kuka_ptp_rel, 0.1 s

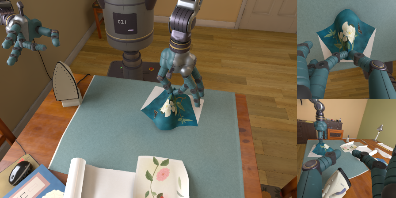R joints 49 45 9 111 73 68 -86, 669 -252 338, 56 83 -7, 82 -54 19, 36, tips 0 -34 231, 37 161 210, 0 31 234, -37 161 210. L joints 23 49 16 96 130 -43 -84, 705 310 134, 1 0 -100, -34 -94 0, 0, tips 0 22 232, 37 -125 232, 0 -6 233, -37 -124 232. Torso joints 174. Camera 1454 241 859, -69 -5 -73, -7 100 0

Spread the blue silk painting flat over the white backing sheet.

R: GRIP(36.9)
L: PTP_REL {A1 0.25, A2 -0.42, A3 -0.13, A4 0.87, A5 -0.25, A6 0.48, A7 0.20}
